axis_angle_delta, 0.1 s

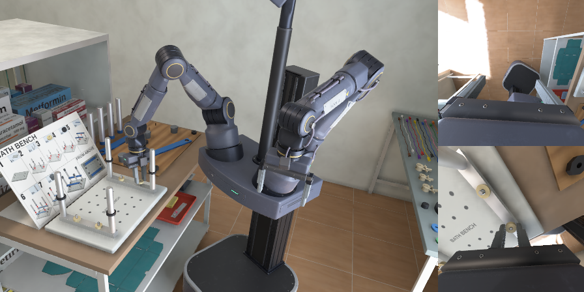R 384 -282 788, 0 12 -99, -100 -1 0, 23. L 299 348 1065, 0 0 -100, 43 -90 0, 110. Base. Camera 966 808 1618, -60 -65 -47, -76 64 8

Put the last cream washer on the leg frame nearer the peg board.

right position: 0.0 0.0 -0.6; gripper: 0.0
left position: 0.0 0.0 0.0; rotation: 0.99 0.11 0.03 0.1
base: 0.0 0.0 0.0
